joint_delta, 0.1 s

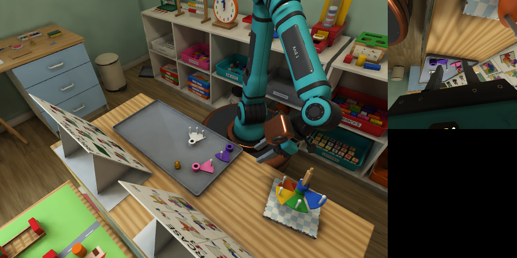R joints -6 -7 124 -40 76 116, 530 -91 92, -6 -63 -77, 100 -9 0, 46. Camera 1014 -282 688, -72 -3 -69, 1 100 -6

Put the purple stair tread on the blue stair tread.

R543440566489474477500
